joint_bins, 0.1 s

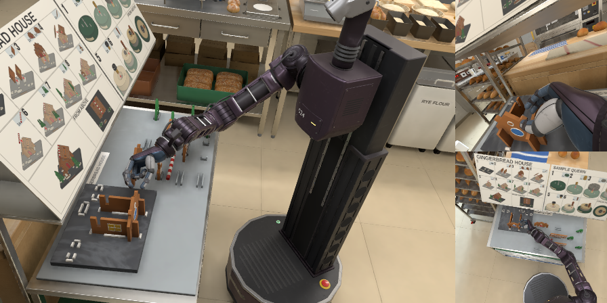R joints 45 13 -37 86 13 -54 98, 671 9 128, 46 74 -49, 84 -54 -4, 18, tips 13 24 105, 20 55 105, 6 55 105, -8 34 55, -19 34 49. Torso joints 636. Base. Camera 859 720 855, -42 -65 -63, -88 46 11

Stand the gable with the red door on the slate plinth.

134 130 123 127 132 124 118 59 128 128 128 128 128 128 128 128 128 128 128 128 129 127 129 128 128 128 128
